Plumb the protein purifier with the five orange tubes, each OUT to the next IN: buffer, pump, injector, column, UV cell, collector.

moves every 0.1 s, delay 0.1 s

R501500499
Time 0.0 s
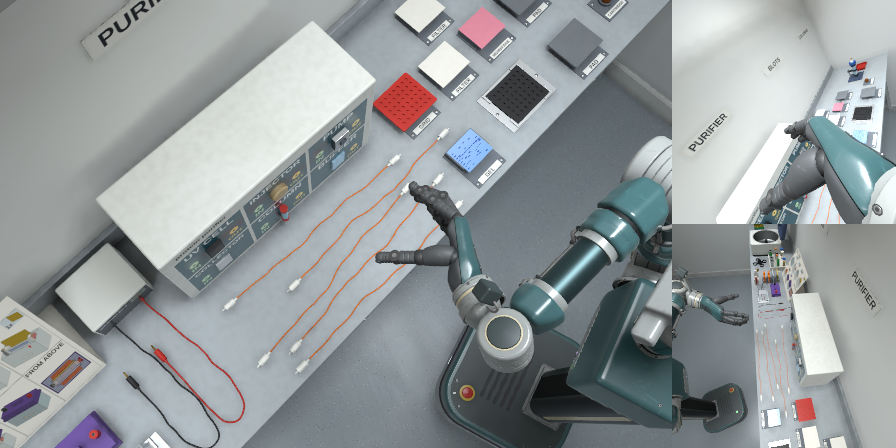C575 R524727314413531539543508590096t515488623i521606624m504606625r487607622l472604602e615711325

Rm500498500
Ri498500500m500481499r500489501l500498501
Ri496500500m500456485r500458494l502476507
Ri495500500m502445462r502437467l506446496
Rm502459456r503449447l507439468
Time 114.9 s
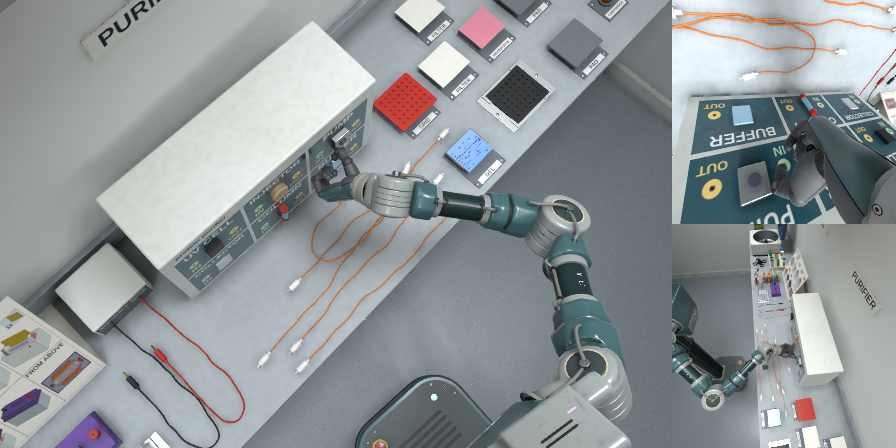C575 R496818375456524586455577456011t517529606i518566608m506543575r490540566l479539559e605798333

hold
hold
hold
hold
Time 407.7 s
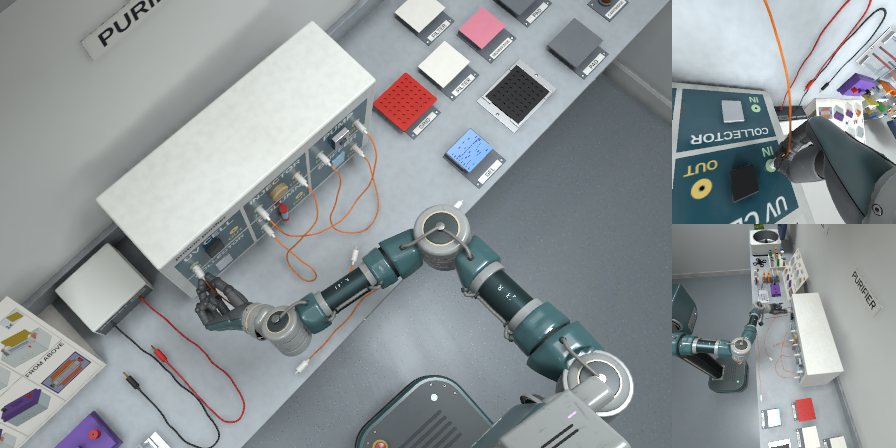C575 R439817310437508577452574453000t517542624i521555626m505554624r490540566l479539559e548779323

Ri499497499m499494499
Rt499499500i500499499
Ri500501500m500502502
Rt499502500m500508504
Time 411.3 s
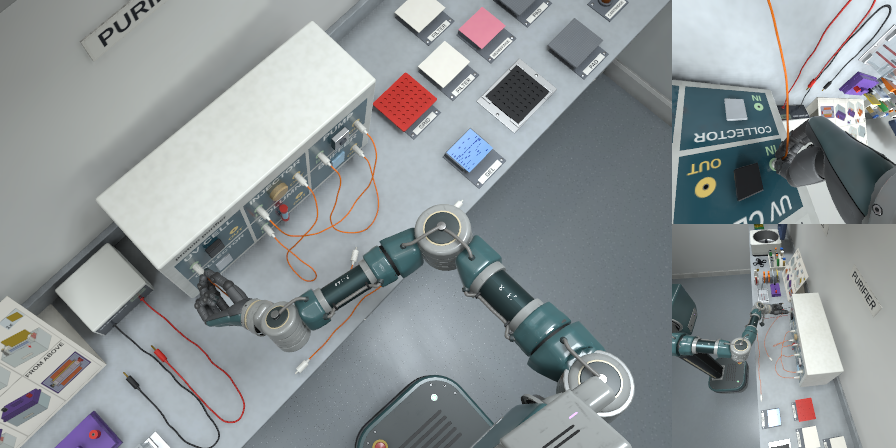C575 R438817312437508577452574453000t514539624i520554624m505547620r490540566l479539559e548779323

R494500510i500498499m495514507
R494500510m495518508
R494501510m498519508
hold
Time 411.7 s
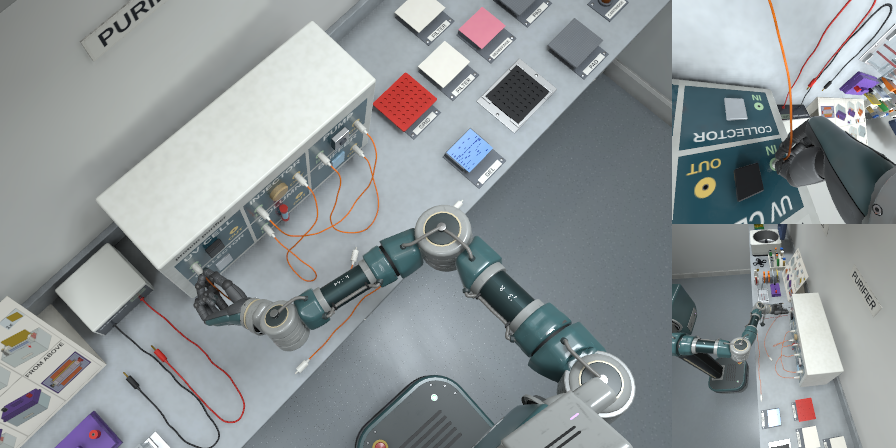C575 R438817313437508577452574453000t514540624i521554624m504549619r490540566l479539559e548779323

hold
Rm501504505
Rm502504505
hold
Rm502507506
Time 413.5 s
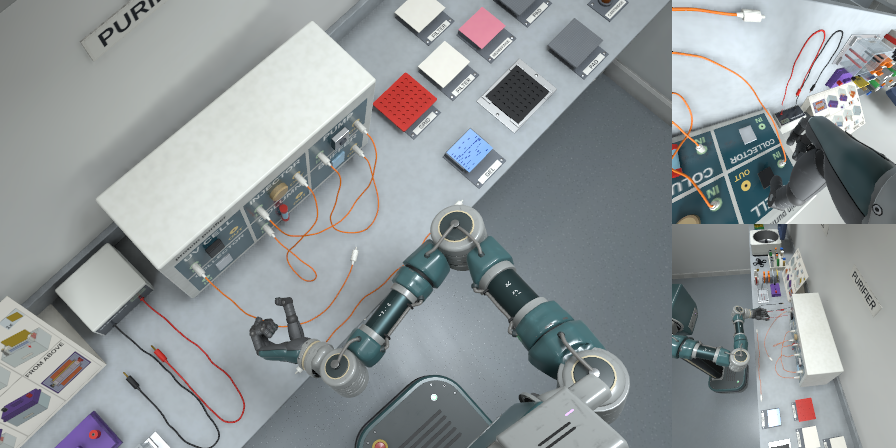C575 R473820299460516590427554458028t516516609i516575608m506543574r490540566l479539559e562793326

R541518523486523513500t501510498i501495500
R539518524485522513500t500504499i500496500e537519503
R537519526486522512500i500498500e538516503
R535521528486522512500t500499500e539516500
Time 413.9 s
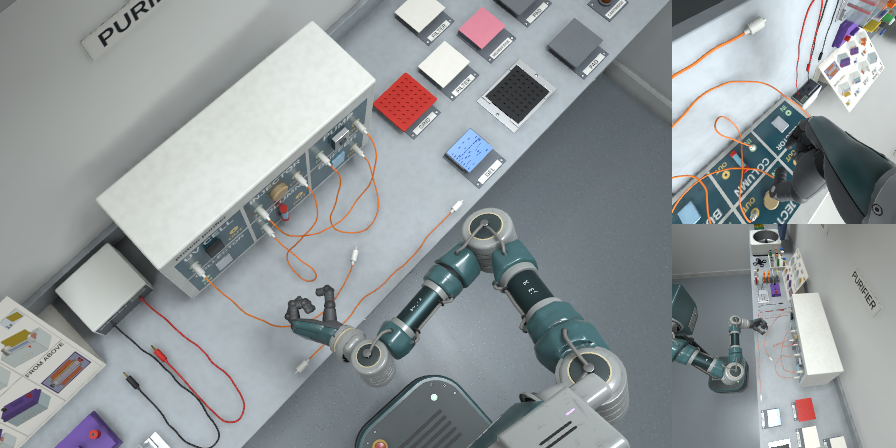C575 R491828311486532594408531476017t517524606i517568608m506543574r490540566l479539559e579802327

R532524529486522512500t500502500e539515499
R529526531486522513500t500501500i500497499r500500499e537512498
R528529533486522513500t500505499i501494498m501500498r500500497l500500498
R527531533486521512500t500501500i500499500m500501500r500501500l500500501
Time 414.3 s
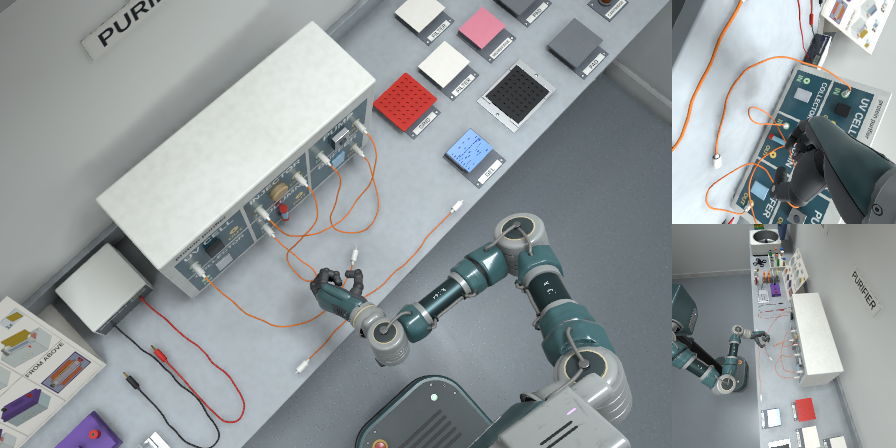C575 R505840325508552585401509503014t517525606i518565607m506543573r490540565l479539559e595808326

R521534529488517510500i500502501r500500501
R515534523492512507500l500500501
R507530515496507504500m500500501
R501523507e502502498
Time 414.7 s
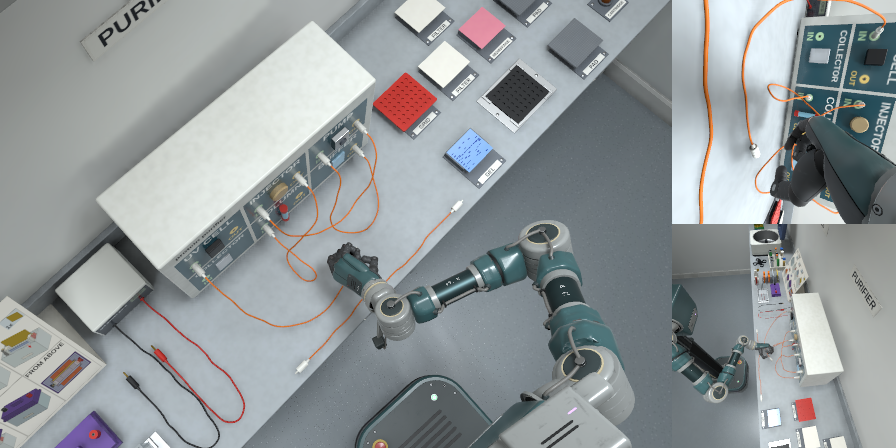C575 R512853335517564575402500521015t517526606i518567608m506544574r490540566l478539560e604810324

R498513501e499500500
hold
R500500499
hold
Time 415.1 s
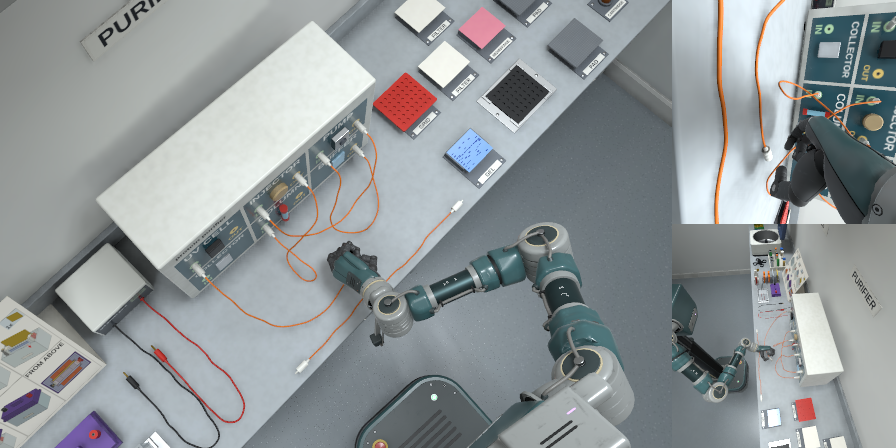C575 R512858336517564575403500522015t517526606i518567608m506544574r490540566l478539559e604811323

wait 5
R499499498
hold
hold
hold
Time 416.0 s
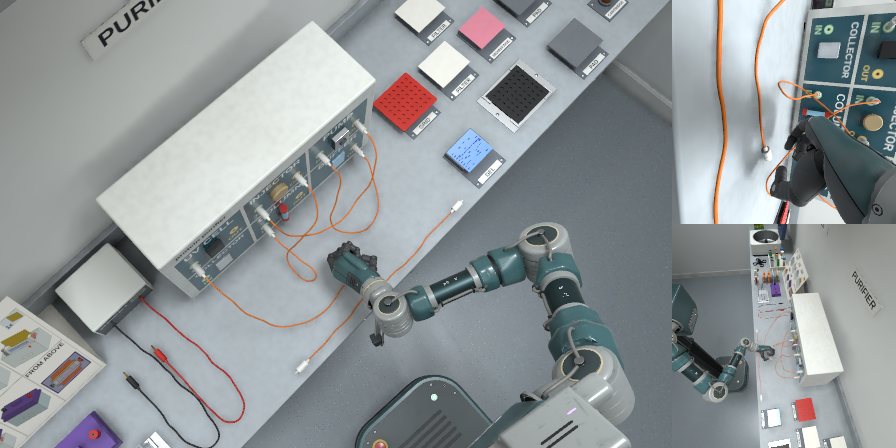C575 R512858336517564575403500522015t517526606i518567608m506544574r490540566l478539559e604811323

R499508498
R499516497499500501500
R499518497
R500514498
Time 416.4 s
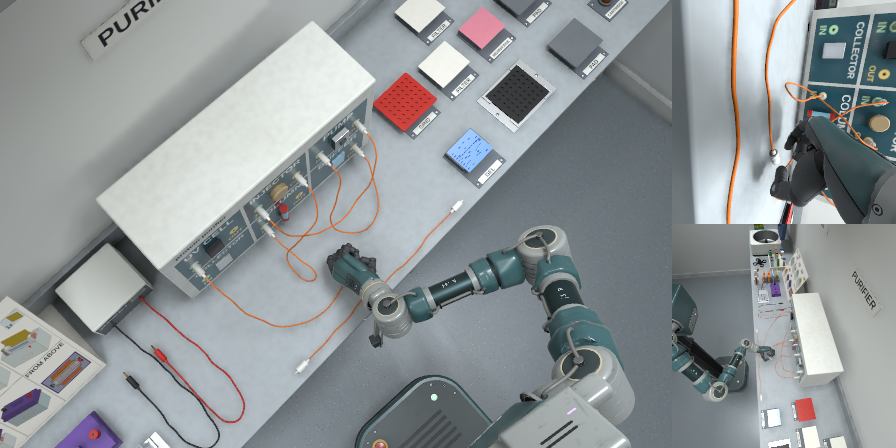C575 R511864336517565574403499522015t517526606i518567608m506544574r490540566l478539559e603813322

R500509498
hold
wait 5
Rt501505500i500495500
hold
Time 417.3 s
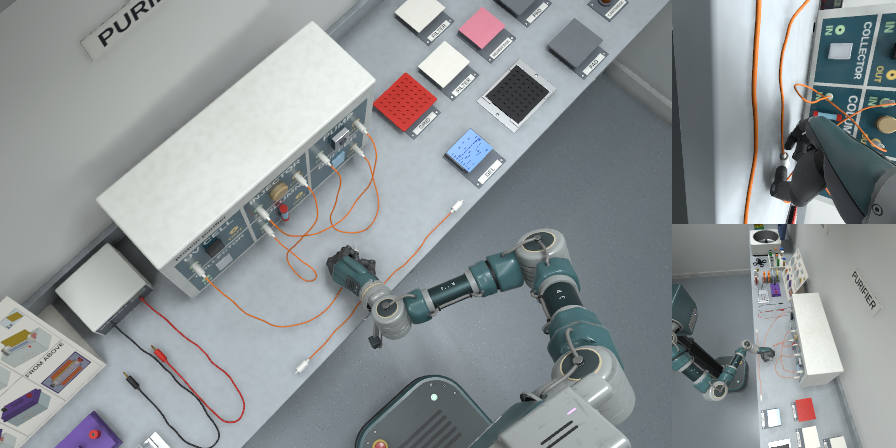C575 R511866335516565574403499522015t517526606i518567608m506544574r490540566l478539559e603814321

Ri500495500
Rt500502500i500495500
Ri501495500
Rt500502500i501495500
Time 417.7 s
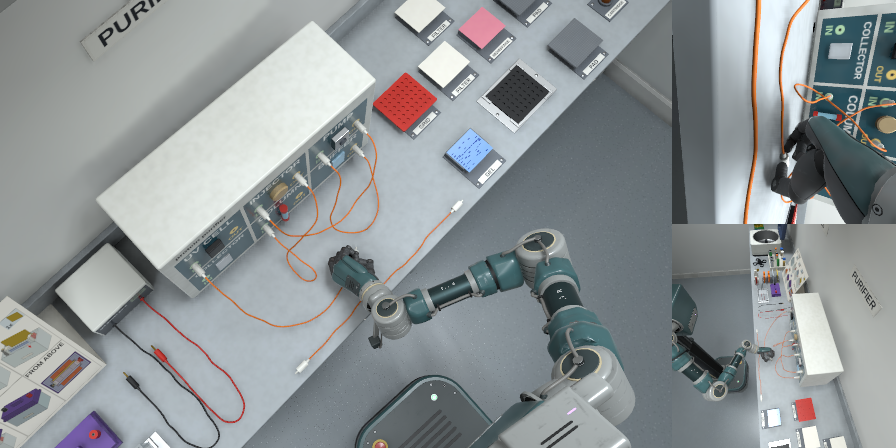C575 R511866335516565574403499522006t517531606i518561608m506544574r490540566l478539559e603814321

Rt500503500i501495500
Ri500499500
Rt500502499i500497498m500500499r500500499
Rt501505497i501494496m500500497r500500497l501500498
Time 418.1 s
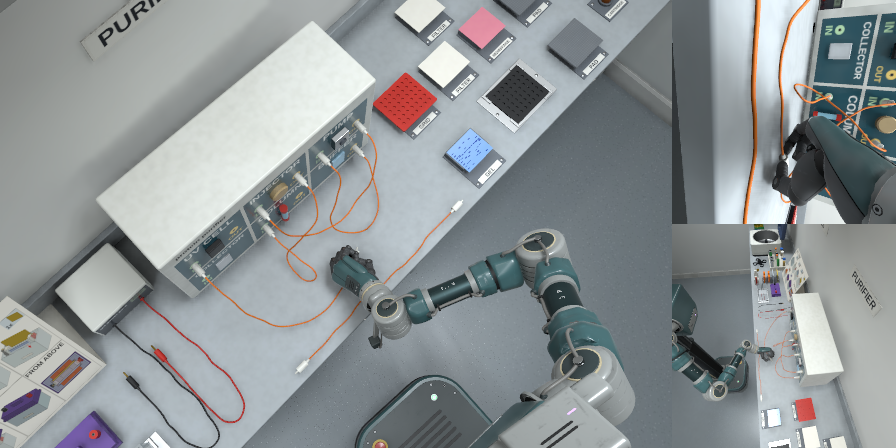C575 R511866335516565574403499522003t517533607i519558609m506544574r490540566l478539559e603814321

Rt501507496i501492495
Rt501503498i501495497m500500497r500500497l501500497
Rt500502499i501496498m500500497r500500497
Rm500500497r500500497l500500498
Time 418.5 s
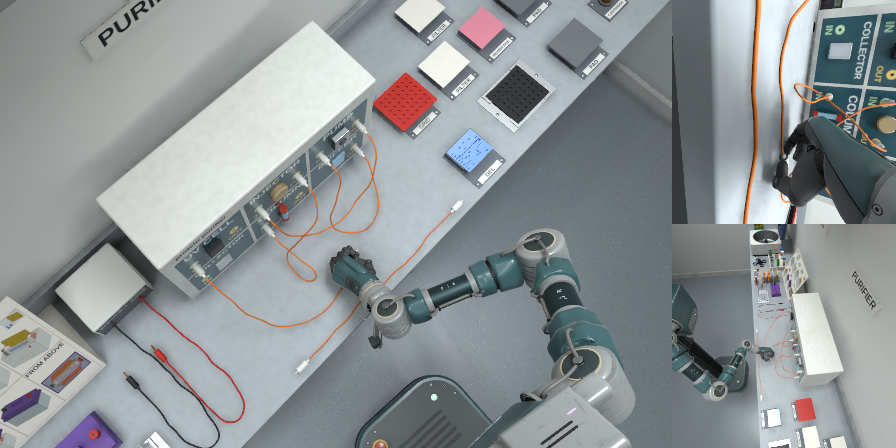C575 R511866335517565574403499522003t518533606i518558608m506544571r490540563l479539557e603814321

Rm500500497r500500497l500500498
Rt500502498m500500497r500500497l500500498
hold
Rm500500497r500501498l500501498
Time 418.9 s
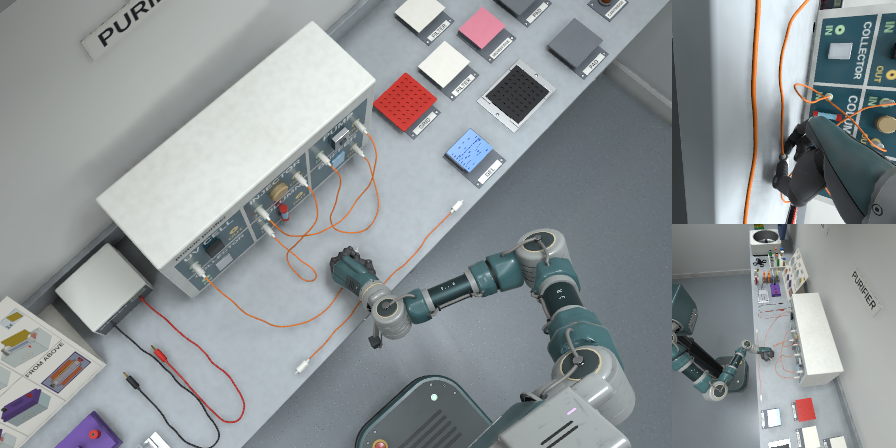C575 R511866335517565574403499522003t518533606i519558608m506544567r491540559l479540554e603814321

hold
hold
Rm500501499r499501499l500501499
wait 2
R500489498500499499500t500505497i501493496r500501500
R501477498501496499500t501509495i502489494
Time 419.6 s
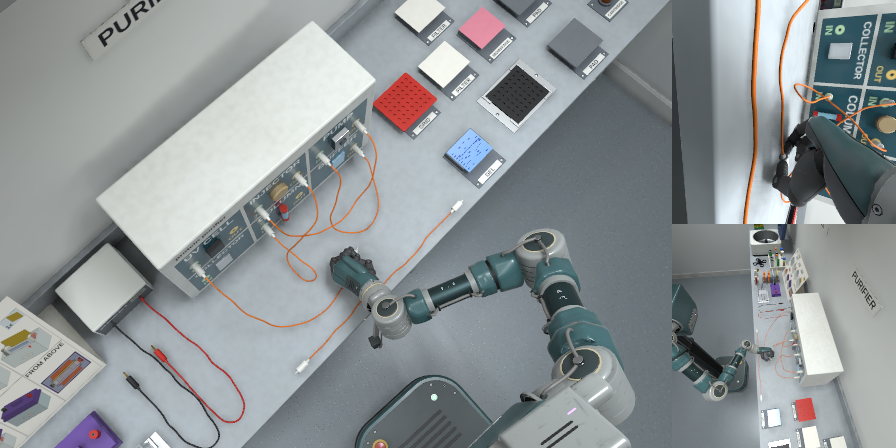C575 R511866335517565574403500522003t518533606i519558608m506545564r490541557l478541552e604814321

R501468498501488497500t500510494i502489493r500501499
R502466497501479494500t501512494i503487493m500500499r500501499l500500499e519470521
R501467498502474493500t501513493i503486492e521463523
R500471499502472492500
